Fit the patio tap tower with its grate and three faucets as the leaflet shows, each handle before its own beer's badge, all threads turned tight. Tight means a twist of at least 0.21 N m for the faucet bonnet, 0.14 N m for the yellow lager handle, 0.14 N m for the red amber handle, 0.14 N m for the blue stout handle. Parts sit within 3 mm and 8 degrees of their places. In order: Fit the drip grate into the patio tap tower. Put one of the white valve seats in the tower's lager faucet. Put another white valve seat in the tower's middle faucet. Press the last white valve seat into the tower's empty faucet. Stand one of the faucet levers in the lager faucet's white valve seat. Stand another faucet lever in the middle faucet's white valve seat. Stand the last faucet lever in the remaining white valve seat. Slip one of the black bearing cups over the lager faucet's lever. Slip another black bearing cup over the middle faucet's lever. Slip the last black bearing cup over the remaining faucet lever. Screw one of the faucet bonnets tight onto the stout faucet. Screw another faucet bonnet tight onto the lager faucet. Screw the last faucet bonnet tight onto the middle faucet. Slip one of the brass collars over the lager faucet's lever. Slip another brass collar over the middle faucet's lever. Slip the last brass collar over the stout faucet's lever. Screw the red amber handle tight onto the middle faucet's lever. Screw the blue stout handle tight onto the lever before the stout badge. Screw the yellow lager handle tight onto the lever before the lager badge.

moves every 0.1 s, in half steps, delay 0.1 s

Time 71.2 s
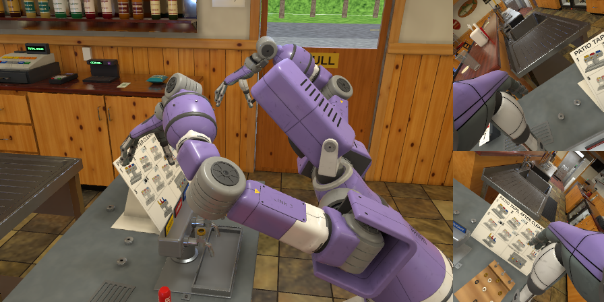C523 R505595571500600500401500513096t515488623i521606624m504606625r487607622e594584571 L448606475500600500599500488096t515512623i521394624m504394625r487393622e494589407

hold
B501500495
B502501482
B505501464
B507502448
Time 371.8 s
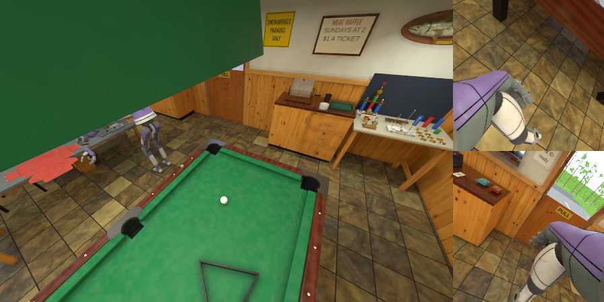C540 R151627861502599514557488581096t515488623i521606624m504606625r488607622e203597803 L155739509467557425420441490047t515484625i524422625m506422626r490460566e192658586

L460540530490556479500
L466534530494548483500
L477526526495536487500
L488514515
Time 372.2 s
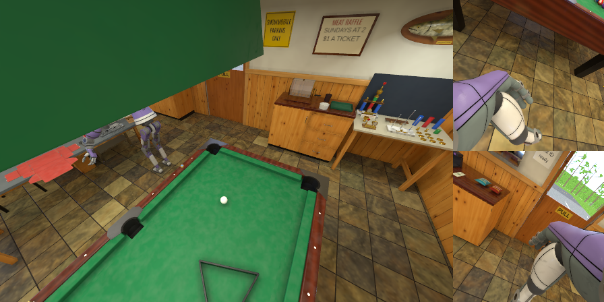C540 R151627861502599514557488581096t515488623i521606624m504606625r488607622e203597803 L147747515449559437415453524047t515484625i524422625m506422626r490460566e190658586

L495506505500506498500
hold
hold
hold
hold
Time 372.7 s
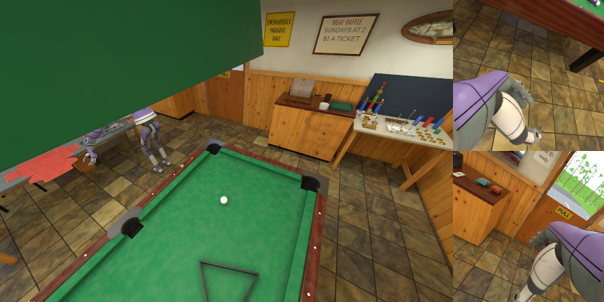C540 R151627861502599514557488581096t515488623i521606624m504606625r488607622e203597803 L146748516447560439416455529047t515484625i524422625m506422626r490460566e190658586

L475492503502498504500e494504499
L447482508505496511500e488502499
L414474516508494517500e474498497
L395468524510492521500e459498493
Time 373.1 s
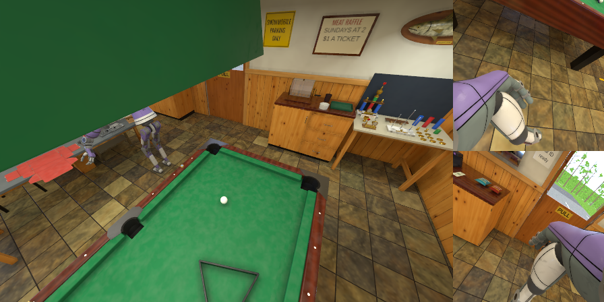C540 R151627861502599514557488581096t515488623i521606624m504606625r488607622e203597803 L139746517446558440417450526047t515484625i524422625m506422626r490460566e189658586

L383466533512494521500e454498495
L383466539512494519500e452502496
L382468545514496520500e450506498
R500498500 L386468549516496520500e452504500
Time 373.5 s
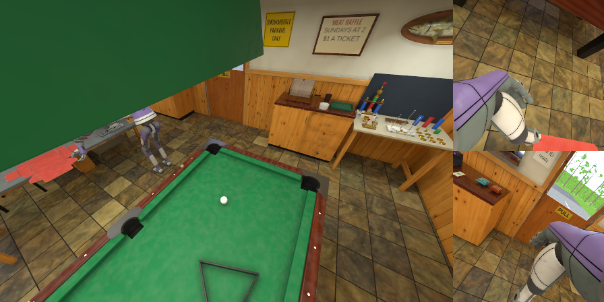C540 R151627861502599514557488581096t515488623i521606624m504606625r488607622e203597803 L115739524440555441424437518047t515484625i524422625m506422626r490460566e180658585

L389468556516498518500e451500502
L390468560516500516500e451498504
L392468566518502516500e447502504
L395470570518502514500e445498506
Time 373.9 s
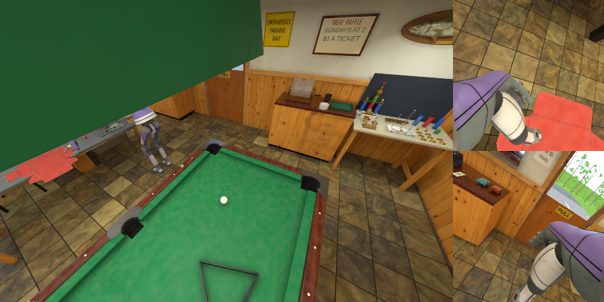C540 R151627861502599514557488581096t515488623i521606624m504606625r488607622e203597803 L092732536434554447433427509047t515484625i524422625m506422626r490460566e170658585

L401472573519502512500e445498510
L400472581521502512500e442494511
L408472584521502512500e442496513
L411474586521504510500e444490516
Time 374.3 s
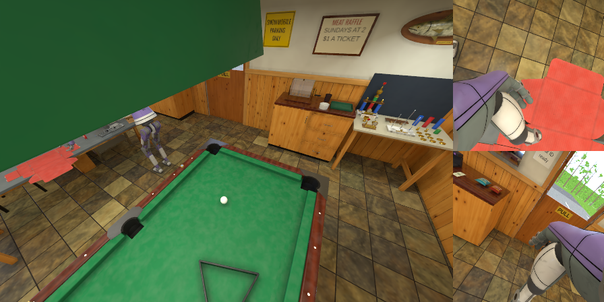C540 R151627861502599514557488581096t515488623i521606624m504606625r488607622e203597803 L074727550429554454439421500047t515484625i524422625m506422626r490460566e159658587

L413472591521506509500e439486519
L419474593521506507500
L422472596521506509500
L428476598521506507500
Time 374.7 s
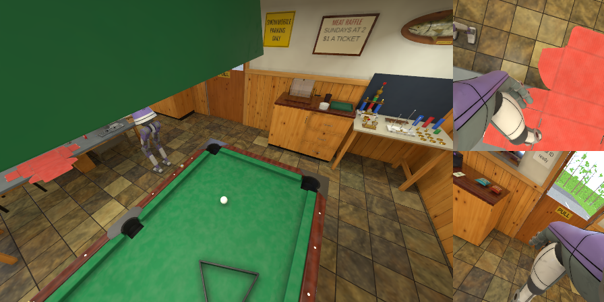C540 R151627861502599514557488581096t515488623i521606624m504606625r488607622e203597803 L054721571424556466444418489047t515484625i524422625m506422626r490460566e147655591

L432476603521508507500
L431474607524508505500
L437474607524508505500
L441474610524510505500
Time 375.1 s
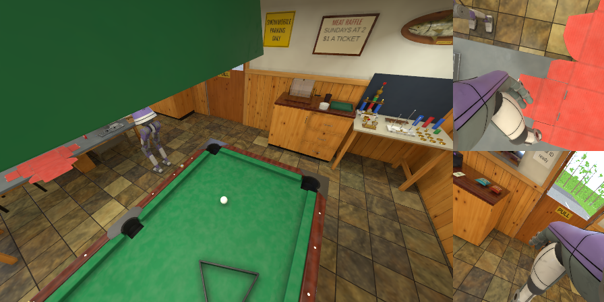C540 R151627861502599514557488581096t515488623i521606624m504606625r488607622e203597803 L040715593421557478447418478047t515484625i524422625m506422626r490460566e135650597

L447476611524510503500
L451476613524510503500
L454474616524510501500
L459474614524510501500
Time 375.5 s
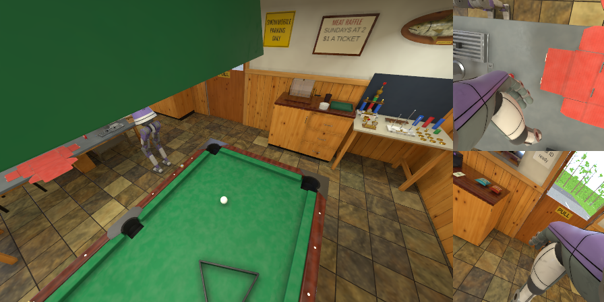C540 R151627861502599514557488581096t515488623i521606624m504606625r488607622e203597803 L029711617418557493447421468047t515484625i524422625m506422626r490460566e125646605

L462474618524510501500
L466476617524510501500
L470476623526512499500
L474478624527512497500
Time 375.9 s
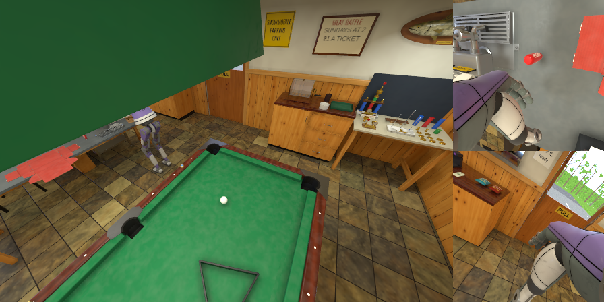C540 R151627861502599514557488581096t515488623i521606624m504606625r488607622e203597803 L021705642419557509445427459047t515484625i524422625m506422626r490460566e116644614

L478478624527512497500
L482478621527512497500e467498555
L486478621527512497500
L489476626527512497500
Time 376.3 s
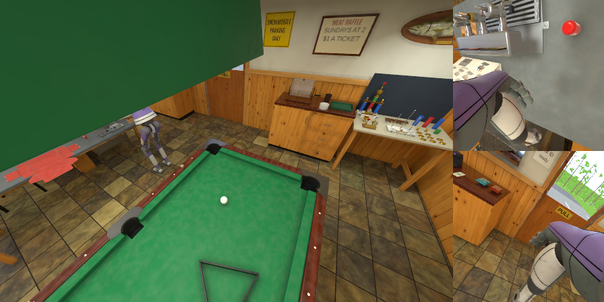C540 R151627861502599514557488581096t515488623i521606624m504606625r488607622e203597803 L017701668422556526439437451047t515484625i524422625m506422626r490460566e109644625

L493478628529510495500
L500484623529510493500e477532558
L504488623529510491500e478540564
L507490616527510491500e482538566
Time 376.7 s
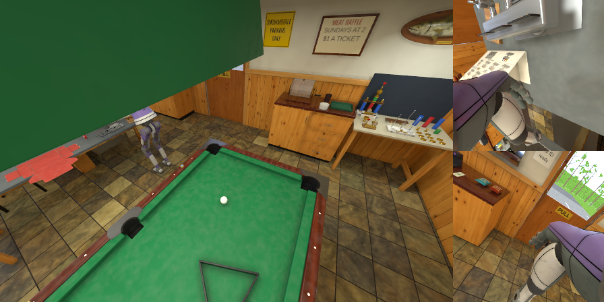C540 R151627861502599514557488581096t515488623i521606624m504606625r488607622e203597803 L016696694426553543433451445047t515484625i524422625m506422626r490460566e103647637

L507494595521508494500e487530557
L506498567515506496500e493520541
L504498535
hold
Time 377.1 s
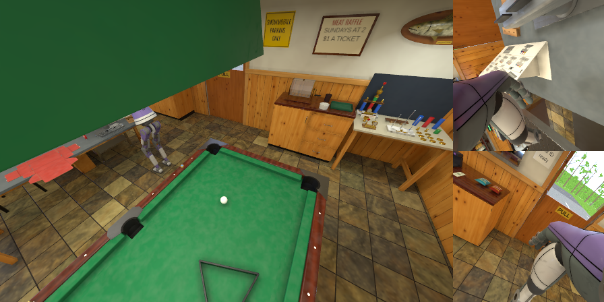C540 R151627861502599514557488581096t515488623i521606624m504606625r488607622e203597803 L018695712431550553428462443047t515484625i524422625m506422626r490460566e101654649

L500498500502500500500
hold
hold
R520516514492500503500 L498492500491504505500
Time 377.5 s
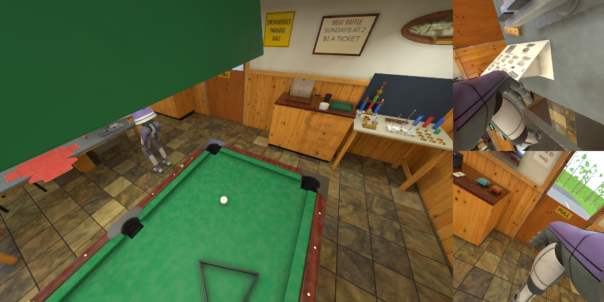C540 R151627861502599514557488581096t515488623i521606624m504606625r488607622e203597803 L018695712431549554428462442047t515484625i524422625m506422626r490460566e100654650

R545532531479498508500 L498484500481510510500
R573556549468496512500 L500476500472514513500
R590572557462494518500 L500476496470514515500
R596586553457492523500 L499474490468514516500
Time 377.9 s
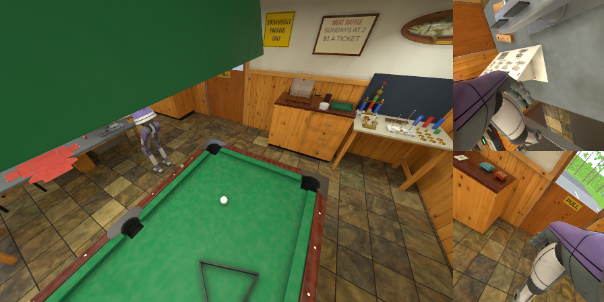C540 R160635867496600498556504583096t515488623i521606624m504606625r488607622e210600808 L018692712432552552427450453047t515484625i524422625m506422626r490460566e100651652

R595594547457492527500 L500472486468514514500
R590600537458492529500 L498472482466512514500
R589608530460492530500 L497472477466510514500
R584608522464492532500 L499472476466510514500
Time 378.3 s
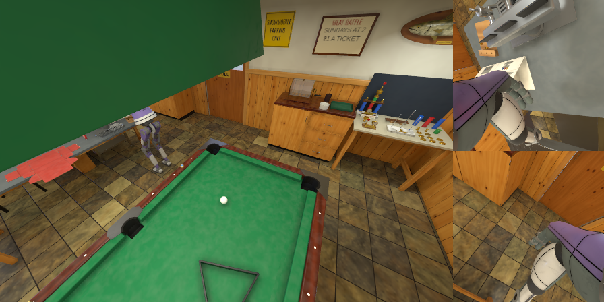C540 R177652874480594471548535580096t515488623i521606624m504606625r488607622e229614818 L018687709431555547429435471047t515484625i524422625m506422626r490460566e100644653

R579614515466492534500 L499470474466510514500
R576620507468494536500 L498468470466508514500e504462498
R573624498472496537500 L498464468466506514500
R568624490476498537500 L498462466466504514500
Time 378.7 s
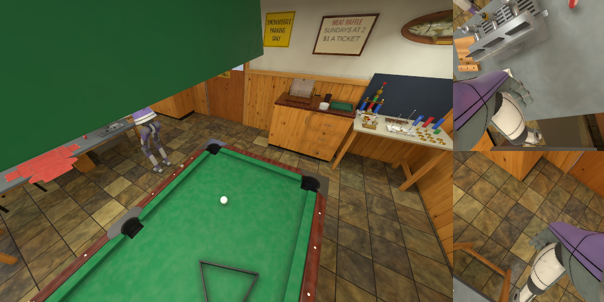C540 R194678876459573446529567568096t515488623i521606624m504606625r488607622e244632821 L017681703427558537437423495047t515484625i524422625m506422626r490460566e100638653

R560624483478498538500 L496460465466504514500
R557626474480500536500 L496458463466504516500
R552624470482502534500 L498454464466502516500
R551626462482506534500e537562476 L499450460466500516500
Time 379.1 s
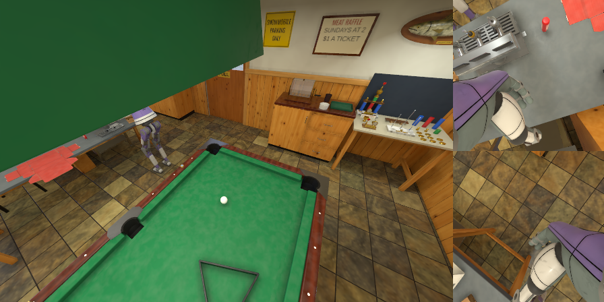C540 R206702872443551435509582557096t515488623i521606624m504606625r488607622e256650818 L016672695422557526446418517047t515484625i524422625m506422626r490460566e102631652

R547626455484508532500e531562475 L499448460466498518500
R544622451489510529500e530574471 L501448460468498518500
R538618446491510529500e524586463 L503442460467496520500
R538620436489510527500 L505440460469496521500
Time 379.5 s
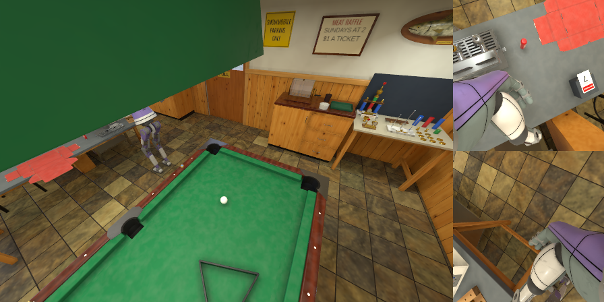C540 R215727862431530434492587548096t515488623i521606624m504606625r488607622e263664813 L016661686415551512456418536047t515484625i524422625m506422626r490460566e104625650

R534618431489512523500 L508440463469494521500
R531616423491514521500 L508442467474494519500e518468486
R530610419494514517500 L509454473478494516500
R530604415494514515500 L506474485
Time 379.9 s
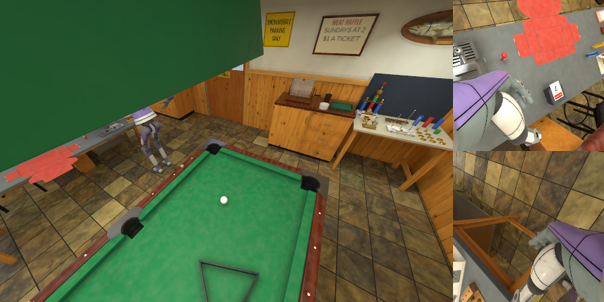C540 R221750848422513439481588543096t515488623i521606624m504606625r488607622e266683803 L017649678408539500466421551047t515484625i524422625m506422626r490460566e107619646

R529602411492514513500 L501490494
R525596406495514509500
R523592402495514507500
R524590396493514507500
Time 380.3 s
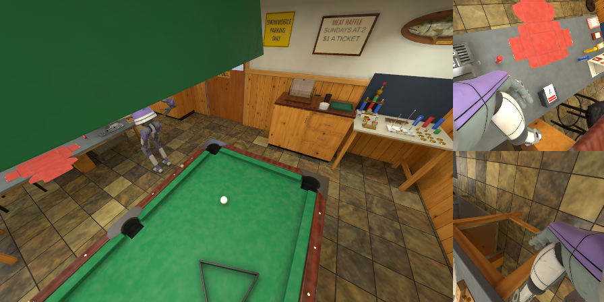C540 R226770830415503447477588542096t515488623i521606624m504606625r488607622e266697791 L017646677407537498467422553047t515484625i524422625m506422626r490460566e107617646

R522580398493512505500
R516562417496510502500 L500500500
R511542439498506500500
R506520468
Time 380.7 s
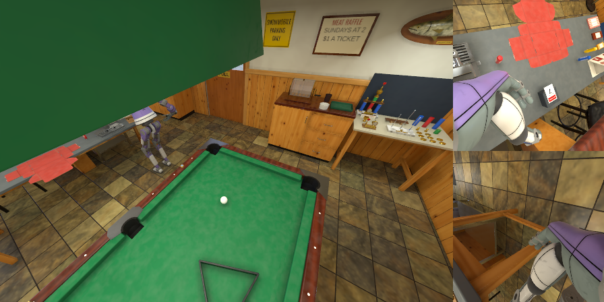C540 R230784811411498455478589540096t515488623i521606624m504606625r488607622e265706778 L018646677407537498467422553047t515484625i524422625m506422626r490460566e107617646

hold
R500502500500500500500
hold
hold
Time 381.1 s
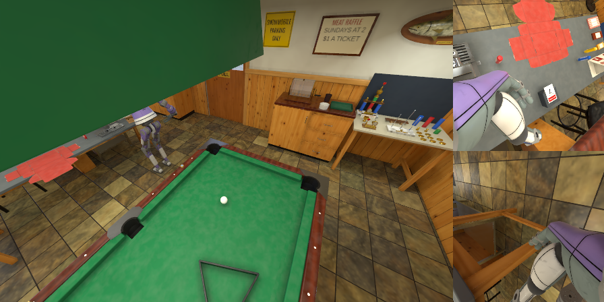C540 R230786808411498455478589540096t515488623i521606624m504606625r488607622e265708776 L018646677407537498467422553047t515484625i524422625m506422626r490460566e107617646

R521502490493496491500
R545506479484490480500
R571510462476482467500
R584512451470478460500e534462518
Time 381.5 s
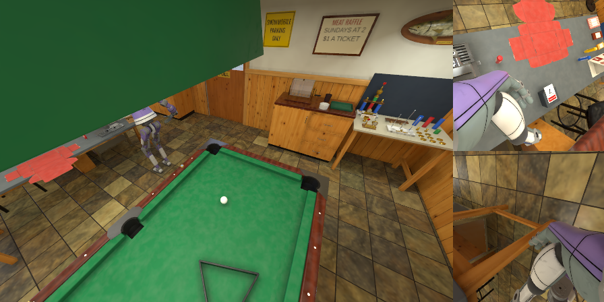C540 R236787805413503451484593533096t515488623i521606624m504606625r488607622e267706776 L018646677407537498467422553047t515484625i524422625m506422626r490460566e107617646

R595514441465476454500
R596514439465478452500
R594512434466478450500
R592510432468478450500
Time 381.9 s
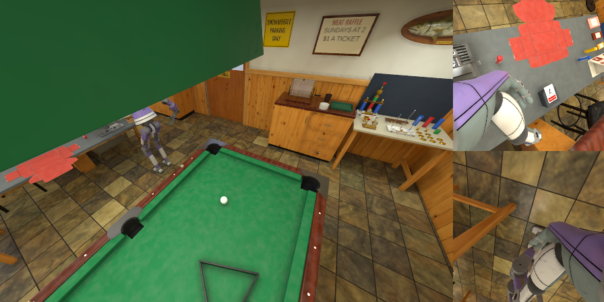C540 R256790793425516436513599509096t515488623i521606624m504606625r488607622e273699780 L018646677407537498467422553047t515484625i524422625m506422626r490460566e107617646

R590508432470478448500
R590504432470478446500
R586500434472480446500
R584498435474480447500
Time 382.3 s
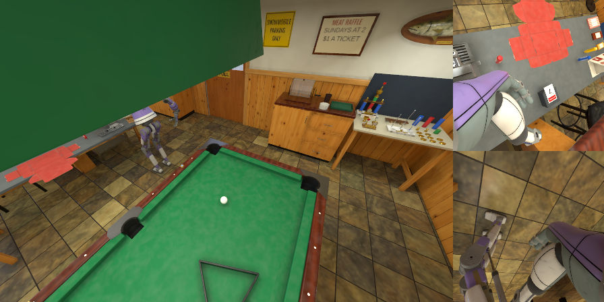C540 R275792778443524422548588493096t515488623i521606624m504606625r488607622e276694781 L018646677407537498467422553047t515484625i524422625m506422626r490460566e107617646

R580496435474478447500
R576492438476476447500
R571490440478474445500
R563488445480474445500
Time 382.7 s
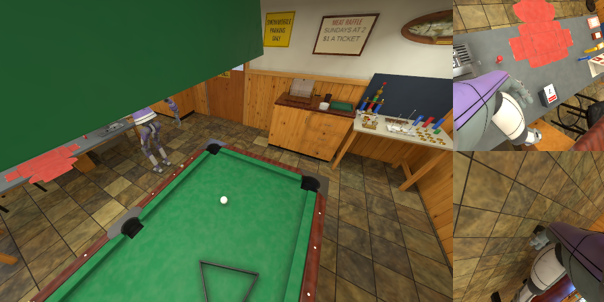C540 R292791764466527410578562489096t515488623i521606624m504606625r488607622e277693783 L018646677407537498467422553047t515484625i524422625m506422626r490460566e107617646

R554488448482472446500
R546486453486472450500e481516504
R532488465490476461500e483514504
R518492480495482473500
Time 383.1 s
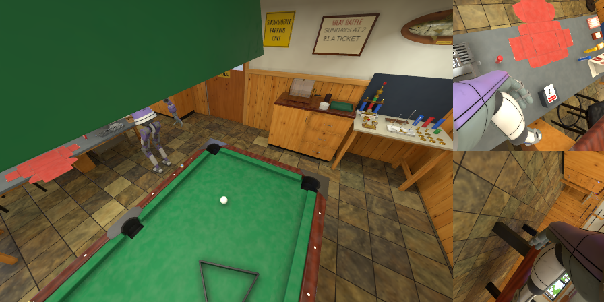C540 R304788754493524403596529500096t515488623i521606624m504606625r488607622e274695783 L018646677407537498467422553047t515484625i524422625m506422626r490460566e107617646

R509498489496488485500
hold
hold
hold
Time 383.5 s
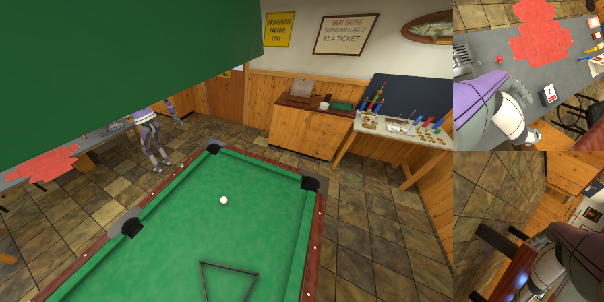C540 R307787752502522403598520506096t515488623i521606624m504606625r488607622e273697783 L018646677407537498467422553047t515484625i524422625m506422626r490460566e107617646

R478506520503500506500 L511514511512494499500
R455514541504498515500 L520528522525490497500
R432518567505494523500 L529540532535486494500
R416520581507490529500 L532542536539484492500
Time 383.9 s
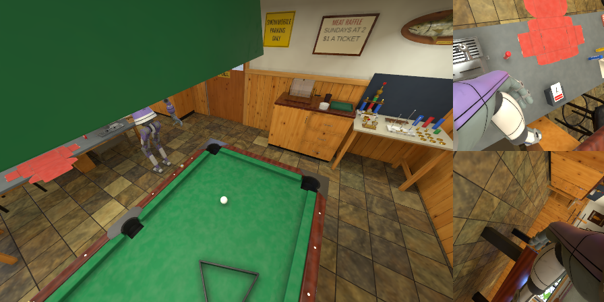C540 R301789757501524403596526508096t515488623i521606624m504606625r488607622e272697785 L020650680408539498464417542047t515484625i524422625m506422626r490460566e107618645

R403518589508488533500 L536544536541482491500
R397514591508488535500 L536542536541480491500
R395506588508488535500 L538542537540478488500
R395500586508488535500 L538538535540478487500
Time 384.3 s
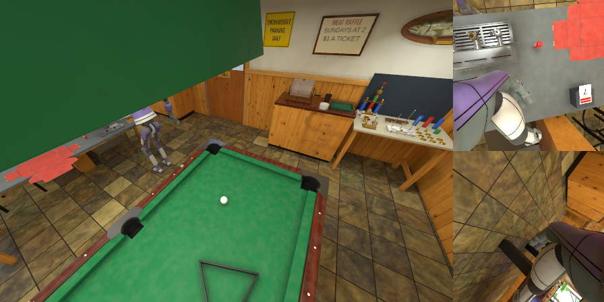C540 R281793775503530405587546518096t515488623i521606624m504606625r488607622e267695792 L028659687411545497455411511047t515484625i524422625m506422626r490460566e107621641

R396494585508486537500 L540538535538478486500e502514482
R396488583506484535500 L540536533536478484500e504508482
R390482582508482537500 L544536533536476482500e502514482
R392476576508482537500 L541532531534476482500e502518482
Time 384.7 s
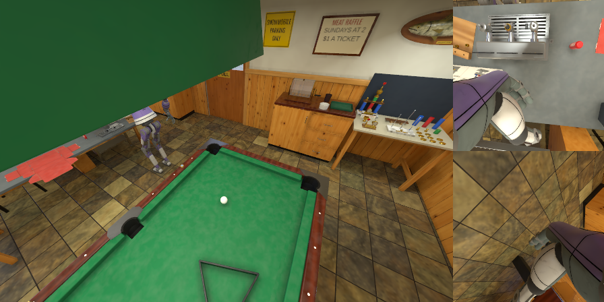C540 R259791793505536407570565529096t515488623i521606624m504606625r488607622e263692799 L036667694416555496447417480047t515484625i524422625m506422626r490460566e107624638

R393470574508480537500 L541534529532476482500e502520482
R389464572508480537500 L543530527532474482500e502518480
R387456569508478537500 L543528525533474480500e502518480
R388450565508476537500 L543528525531472477500e504516480
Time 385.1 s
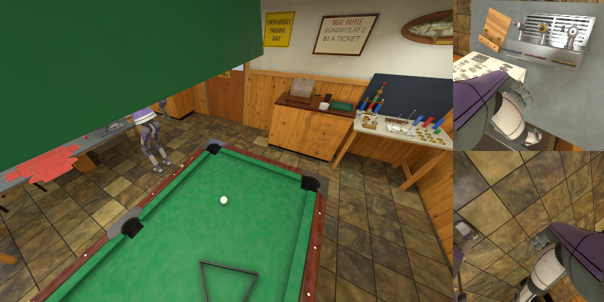C540 R237785808508543410545579542096t515488623i521606624m504606625r488607622e258688804 L045674700425566495444432452047t515484625i524422625m506422626r490460566e107628635

R393446558508474537500 L542528523529472475500
R393442554510472539500 L542526521527472475500
R394436548510470539500 L542524519527474475500
R394430544510468539500 L542522517525474475500
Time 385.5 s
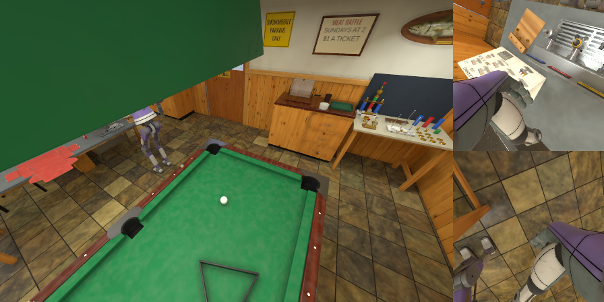C540 R215774820513552415514584553096t515488623i521606624m504606625r488607622e254684809 L055680705438578496446454430047t515484625i524422625m506422626r490460566e108631631

R393422540510466539500 L540522517525472475500
R393416534512462540500 L540522517523470473500
R394412526513460542500 L541522515524470471500
R399412518513458542500 L539518513522472470500
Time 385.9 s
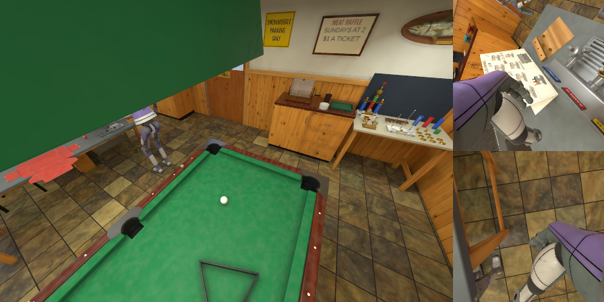C540 R193758828518562424476578558096t515488623i521606624m504606625r488607622e250681813 L064685709454589499456477413047t515484625i524422625m506422626r490460566e109635627

R400408511513454542500 L537518510522472470500
R405408503513452540500 L535516510519472472500e510510479
R408406493515450542500e478488514 L535516508520472470500e510508479
R413408486517450540500 L535514508518472468500
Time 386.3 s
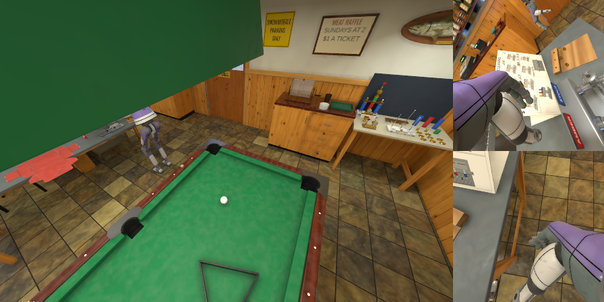C540 R173739831521575438437560550096t515488623i521606624m504606625r488607622e246679815 L072688711473596505472497404047t515484625i524422625m506422626r490460566e111638622

R418408478517450540500 L534514506518472468500
R421414471518448538500 L532514506516474470500
R426416463518446538500 L528510503515476472500
R430420458520446539500 L522508503511480475500
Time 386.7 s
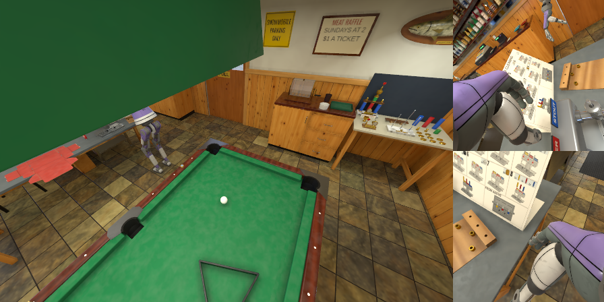C540 R157722827518588456410533528096t515488623i521606624m504606625r488607622e241678817 L080691713493599514492513401047t515484625i524422625m506422626r490460566e113641618

R435424450520446539500 L514506502508488485500
R438430446518448536500
R441432439518446536500
R445434435520446535500
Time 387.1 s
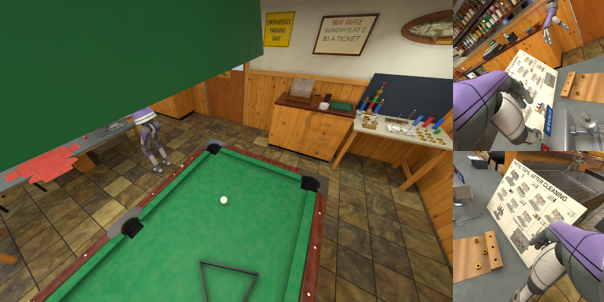C540 R143707817507596474400506493096t515488623i521606624m504606625r488607622e233680818 L082692713501598518501518402047t515484625i524422625m506422626r490460566e114643616

R450438430520446535500
R454444430518450534500
R465458442515460528500
R475468457512470519500
